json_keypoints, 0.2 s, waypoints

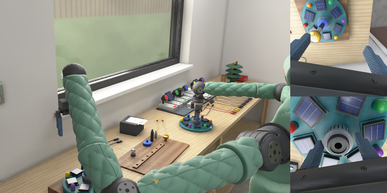R 823 -232 46, 0 0 -100, -77 64 0, 66. L 546 715 309, 0 0 -100, 0 100 0, 110. Base. Camera -465 1154 804, 76 -57 -31, -59 -81 4
{"right": {"points": [822.4, -231.9, 166.2, 855.7, -259.6, 46.3, 789.7, -204.4, 46.1]}, "left": {"points": [546.1, 714.7, 429.4, 545.8, 779.7, 309.5, 546.0, 649.7, 309.4]}, "base": [0.0, 0.0, 0.000]}

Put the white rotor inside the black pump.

{"right": {"points": [819.9, -218.1, 203.9, 842.9, -237.1, 84.0, 797.5, -199.3, 83.9]}, "left": {"points": [545.7, 714.4, 429.8, 545.5, 779.5, 309.9, 545.7, 649.5, 309.7]}}
